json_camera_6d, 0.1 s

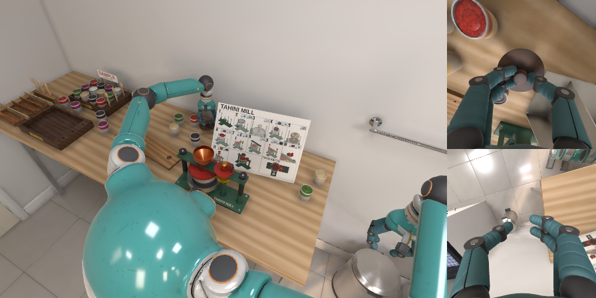R 416 250 632, -2 70 71, -78 -45 42, 27, tips 0 -23 146, 12 21 146, -12 22 147. L -87 -142 1312, -2 70 71, 100 6 -2, 15, tips 0 17 145, 12 -16 147, -12 -14 147. Base. Camera 926, 3 -70 -71
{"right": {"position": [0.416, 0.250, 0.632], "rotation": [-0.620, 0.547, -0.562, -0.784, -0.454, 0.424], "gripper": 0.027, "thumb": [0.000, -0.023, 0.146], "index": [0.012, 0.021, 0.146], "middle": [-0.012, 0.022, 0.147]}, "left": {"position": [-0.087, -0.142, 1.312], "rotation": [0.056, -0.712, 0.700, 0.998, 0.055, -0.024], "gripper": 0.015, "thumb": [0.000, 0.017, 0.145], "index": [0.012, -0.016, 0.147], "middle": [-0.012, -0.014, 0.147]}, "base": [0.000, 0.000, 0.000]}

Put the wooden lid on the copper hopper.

{"right": {"position": [0.416, 0.251, 0.632], "rotation": [-0.620, 0.547, -0.562, -0.784, -0.454, 0.424], "gripper": 0.027, "thumb": [0.000, -0.023, 0.146], "index": [0.012, 0.021, 0.146], "middle": [-0.012, 0.022, 0.147]}, "left": {"position": [-0.086, -0.169, 1.264], "rotation": [0.048, -0.712, 0.701, 0.999, 0.049, -0.018], "gripper": 0.001, "thumb": [0.000, 0.007, 0.141], "index": [0.012, -0.007, 0.144], "middle": [-0.012, -0.007, 0.144]}, "base": [0.000, 0.000, 0.000]}
